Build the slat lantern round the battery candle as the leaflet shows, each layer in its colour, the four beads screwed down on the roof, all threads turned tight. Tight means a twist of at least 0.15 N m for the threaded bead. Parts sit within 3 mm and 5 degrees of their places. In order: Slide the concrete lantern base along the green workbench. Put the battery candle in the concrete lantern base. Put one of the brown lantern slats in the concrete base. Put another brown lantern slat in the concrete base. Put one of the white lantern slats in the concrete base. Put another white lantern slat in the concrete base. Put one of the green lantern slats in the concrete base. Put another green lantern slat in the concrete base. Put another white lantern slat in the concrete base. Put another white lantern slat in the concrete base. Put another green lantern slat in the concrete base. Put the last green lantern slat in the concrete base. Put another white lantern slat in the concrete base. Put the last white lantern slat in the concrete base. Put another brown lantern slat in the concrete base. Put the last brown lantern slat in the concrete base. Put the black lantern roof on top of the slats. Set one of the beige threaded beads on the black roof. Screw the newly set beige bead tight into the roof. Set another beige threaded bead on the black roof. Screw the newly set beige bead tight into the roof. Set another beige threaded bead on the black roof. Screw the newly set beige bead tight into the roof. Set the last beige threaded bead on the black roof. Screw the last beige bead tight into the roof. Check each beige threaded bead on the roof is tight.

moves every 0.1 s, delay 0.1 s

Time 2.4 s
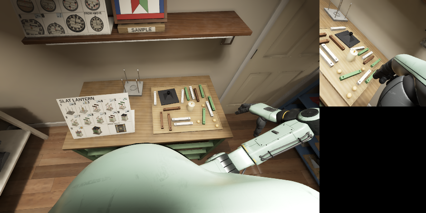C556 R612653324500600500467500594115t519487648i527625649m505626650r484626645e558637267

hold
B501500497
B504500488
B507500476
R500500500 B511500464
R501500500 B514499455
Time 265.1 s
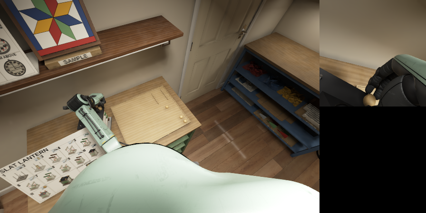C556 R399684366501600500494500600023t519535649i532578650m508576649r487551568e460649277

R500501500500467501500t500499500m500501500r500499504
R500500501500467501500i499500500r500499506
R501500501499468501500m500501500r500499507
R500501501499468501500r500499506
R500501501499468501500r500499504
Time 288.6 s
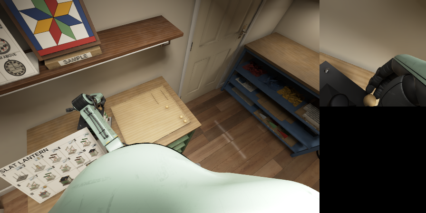C556 R399684366501600501471500596026t520534649i531578650m508579650r487548580e465651276

R501500501500467501500
R500501501499468501500
R500501501499468501500
R500500501499468501500
R500500501499467500500
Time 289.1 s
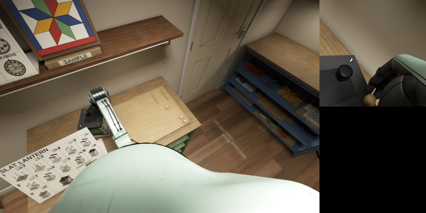C556 R399684367501600501420500560026t520534649i531578650m508579650r487548580e469650281

R500500501499466500500
R500500500499465501500
R500500500498464500500
R501500501498463500500
R500499501499462500500
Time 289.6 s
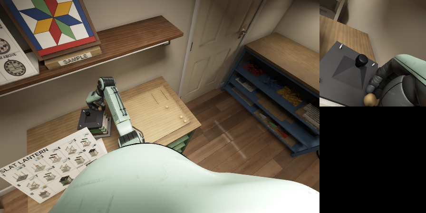C556 R399685367500600501400501496026t520534649i531578650m508579650r487548580e467641297

R500499501499465500500
R500499500498468500500
R500499499498471500500
R499499500499476500500
R499499500500479499500
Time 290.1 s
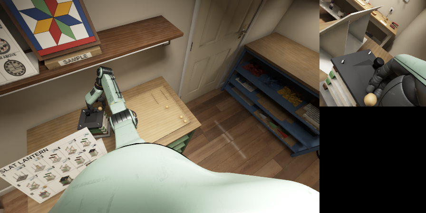C556 R399685367500600500420500440026t520534649i531578650m508579650r487548580e459623313

R500499500500481499500
R500499500500488500500
hold
hold
R501499500500501500500t500502500i500498500m500498500
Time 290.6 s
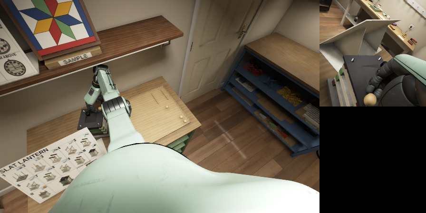C556 R399685367500600500432500426026t520534649i531578650m508579650r487548580e455614318

R500499500500502500500t500505500i500495500m500494500
R500500500500504500500t500505500i500495500
R500500500500507500500t500505500i500495500m500494500
R501501500500513500500t500503499i500499499m500498499
R501501500500519500500t500507498i499497499m500496498r500500498
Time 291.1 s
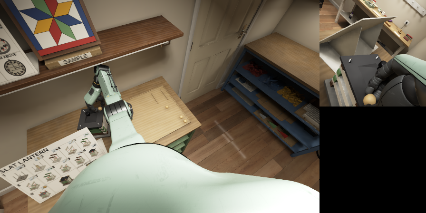C556 R399684367500600500424500435017t520538649i531574650m508574651r487548580e458620314

R501501500500523500500t501512496i499495498m500494496r500500496
R500500500500526500500t502512496i499494498
R500500499500529501500r500500496
R500500499500532501500t502511497r500500497
R500499499501535500500r500500497
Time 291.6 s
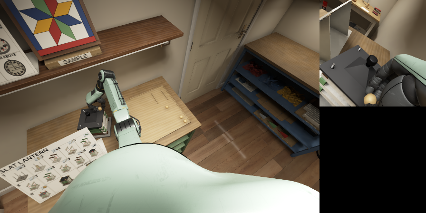C556 R399685367500600500401500483015t519539648i531573650m508573649r487548574e466637301

R500499499501537500500r500501497
R500500499500537500500
R499500499500536500500m500495498r500501497
R499499499501534500500
R499499499501533500500t503511497r500501498
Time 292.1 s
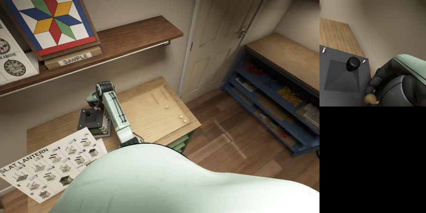C556 R399685366500600500411500545015t519539648i531573649m508573649r487550570e469648287

R499500499501533500500
R499500499500532500500r500502498
R499499499500532499500
R499499500500532499500
R499500500501533499500
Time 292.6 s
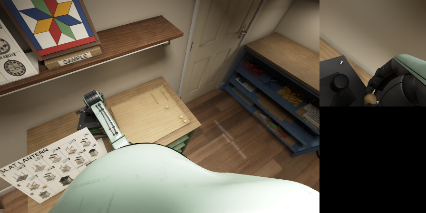C556 R399685366499600500461500592015t519539648i531573649m508573649r487552567e467652276

R499499499501534499500
R499499500500534499500
R498500500499535499500
R498500500500537499500
R499499500500538499500
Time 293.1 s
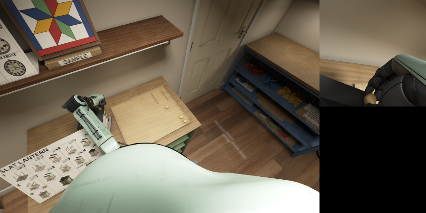C556 R398685366499600501527500596015t519539648i531573649m508573649r487552567e456647278

R499499500499538499500
R499500500499538499500
R499499500499537499500
R499499500499533499500
R499499500499530499500
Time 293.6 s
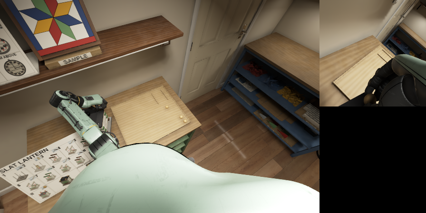C556 R398685366499600501583500556015t519539648i531573649m508573649r487552567e440632288

R500499500499526499500
R500499500499522500500t504511497
R500499500499520500500
R500499500498517500500
R500499500498509500500
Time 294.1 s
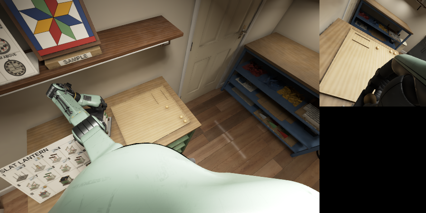C556 R398685366500600501599500516015t520539648i531573650m508573649r487552567e431614299

hold
hold
R501499500t502507498i499496499m500497499
R501499501500498499500t500501500i500499500m500499500
R501499502500495500500t500499500i500501500m500501500
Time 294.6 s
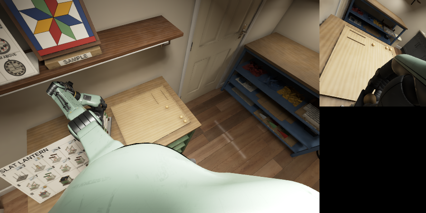C556 R398685366500600501599500516016t520538648i531574650m508573649r487552567e431613299

R500499502500492500500
R500500501500487500500i500501500m500501500
R500500500499481500500t500500499i500502500m500501500
R501500499500478500500t500499500i500502500m500502500
R501501499500475500500t500499500m500502499
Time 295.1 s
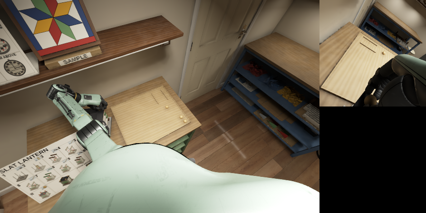C556 R398684367500600500590500543021t520536648i531576650m508576650r487552567e437626292

R501501499500471500500t500499500
R501500499501468500500
R501501500501465500500
R501501500500463500500m500499500
R501501500500462500500i500501500m500500501r500498504
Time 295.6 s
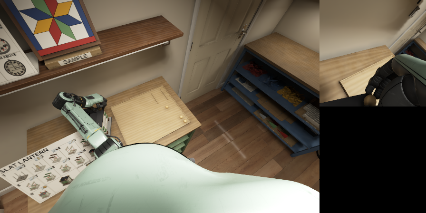C556 R398684367500600500553500585023t520535648i531577650m508577649r487552567e447640283

R501500500500462500500r500498505
R501500500500464501500
R500501500500465501500
R500501500500465501500r500499502
R500500500500466501500r500499504
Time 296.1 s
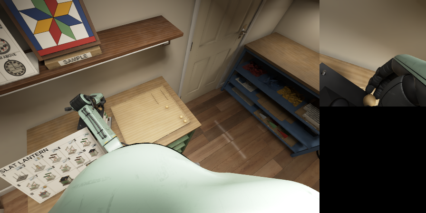C556 R399684367501600500478500597024t520535648i531577650m508578650r487550572e464651276

R501501500500467501500t499499500r500499505
R501501500500468501500m500501500r500500505
R500500501499468501500i500501500
R500500501499468501500r500500502
R500501501499467501500
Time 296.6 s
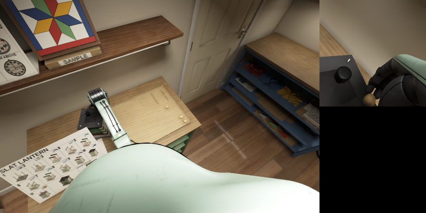C556 R399684367501600501428500570025t519534648i531578650m508578650r487549579e469651279

R500501501499467500500
R500500501499466500500
R500500500498464500500
R500500500498463500500
R499499501498463501500
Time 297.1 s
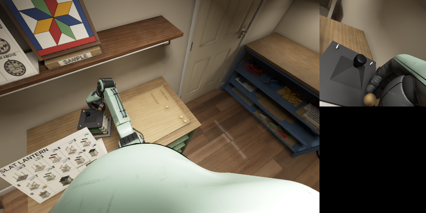C556 R399685367501600502401501510025t519534648i531578650m508578650r487549579e468645291

R500499501498464500500
R500499500499467500500
R499499500499469500500
R500499500499473500500
R500499500499478500500
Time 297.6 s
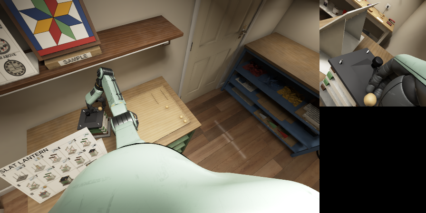C556 R399685367500600501417500444025t519534648i531578650m508579650r487549579e460625311

R500499500500480499500
R500499500500484499500
R500499500500492500500
hold
hold
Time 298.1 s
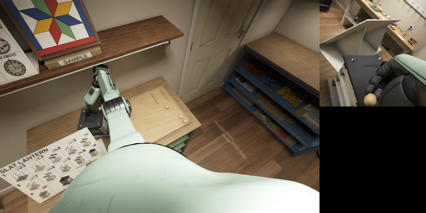C556 R399685367500600501433500426025t519534648i531578650m508579650r487549579e455614318

R500499500500501500500m500498500
R500500500500502500500t500504500i500496500m500495500
R500500500500504500500m500495500
R500500500500507500500i500496500m500495500
R501500500500513500500t500503500i499500500m500500499
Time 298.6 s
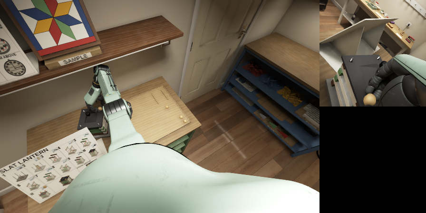C556 R399684367500600501428501431019t519537648i531575650m508574650r487549579e457617316

R501500500500519500500t500502500i499499500m500498499
R500500499500522500500t501506498i499496499m500496498r500500498
R500500499500526500500t502510497i499493498m499493498r500500496
R500501500500530501500t502511497
R501500499500532501500t502511497i499494498r500500497
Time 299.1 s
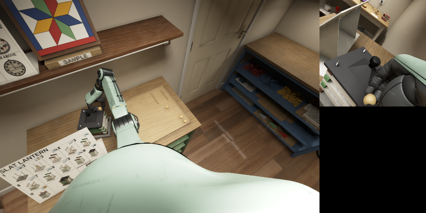C556 R399685367500600500404500471016t519538648i531574650m508572649r487549576e464634304

R501500499500534500500m500495498r500500497
R500500499500536500500r500500497
R500500499501537500500r500501497
R500500499501536500500r500501497
R499500499501535500500
